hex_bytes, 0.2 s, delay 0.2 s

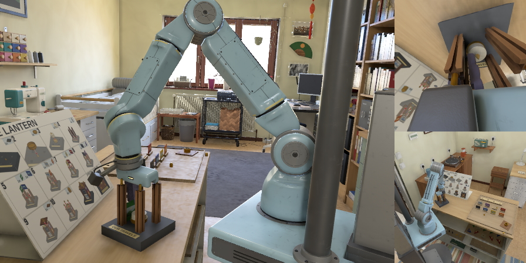R -152 331 772, 7 99 12, 84 1 -54, 13. Base. Camera 413, 1 19 98, 100 -4 0

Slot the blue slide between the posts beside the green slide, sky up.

8227F16F2800800800D1C800800800
